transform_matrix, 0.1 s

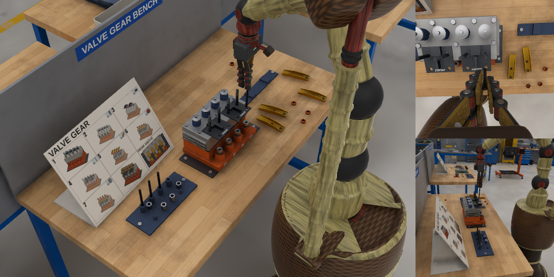R 496 -111 266, 0 0 -100, 16 -99 -1, 6. Base. Camera -424 941 1451, 50 -47 -72, -70 -71 -2
matrix: 0.987 0.161 -0.004 0.496 0.161 -0.987 0.005 -0.111 -0.003 -0.005 -1.000 0.266; gripper: 0.006
base: 0.000 0.000 0.000

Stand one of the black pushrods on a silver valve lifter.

matrix: 0.987 0.161 -0.001 0.500 0.161 -0.987 -0.001 -0.115 -0.001 0.000 -1.000 0.266; gripper: 0.000
